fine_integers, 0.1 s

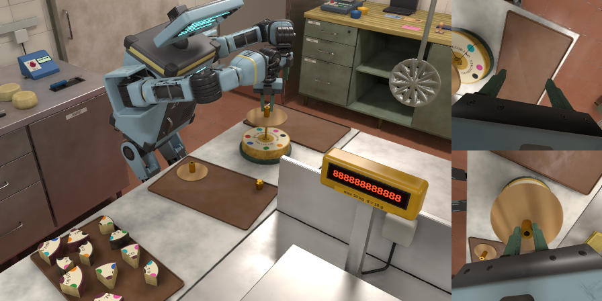R 464 62 201, 1 0 -100, 90 44 1, 23. L 406 311 211, 0 0 -100, 1 100 0, 81. Base. Camera 1150 -1347 1003, -45 71 -54, 85 53 -1
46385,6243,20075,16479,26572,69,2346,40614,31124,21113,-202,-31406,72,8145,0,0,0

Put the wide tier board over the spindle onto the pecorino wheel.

46295,6214,18250,16490,26598,12,1323,40594,31112,21119,-203,-31407,71,8144,-5,-7,0
